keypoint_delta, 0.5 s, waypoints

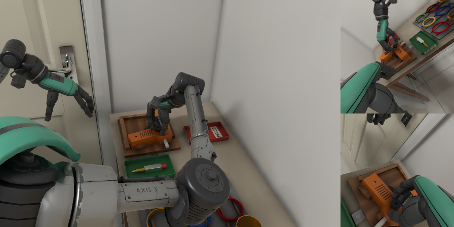R -17 600 759, 0 100 -3, -67 2 74, 24, tips 16 28 124, 24 66 126, 6 67 125, -9 40 59, -21 41 53. L -277 530 718, 0 100 0, -97 0 -25, 96, tips 15 12 123, 21 -106 124, 4 -106 125, -13 -107 122, -28 -104 102. Base. Camera 659, 2 58 81, 100 -3 0

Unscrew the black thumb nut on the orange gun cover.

R498501498453499485545500518t500496500i500504500m500504500r500500504l500500503 L500500500 B500500500
